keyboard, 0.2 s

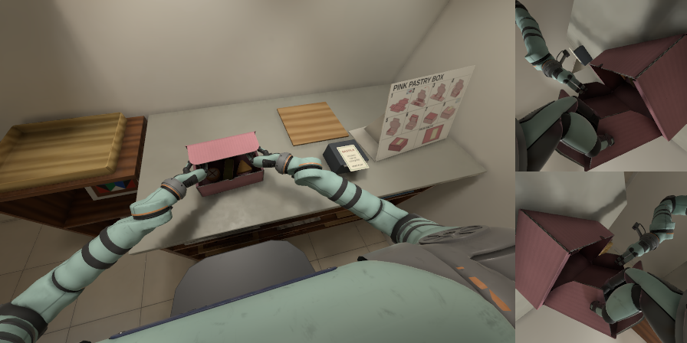R -3 445 374, -35 16 92, -93 5 -36, 0, tips 14 35 103, 18 45 104, 4 44 103. L -184 445 322, -22 17 96, -98 -5 -22, 0, tips 13 -27 103, 17 -38 103, 4 -37 101. Base. Head -14 53. Camera 1396, 2 85 53, 100 -2 0

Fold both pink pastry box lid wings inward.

R> d7 f13 s8 i7 j1 L> a4 f14 s9 i7 e2 j3
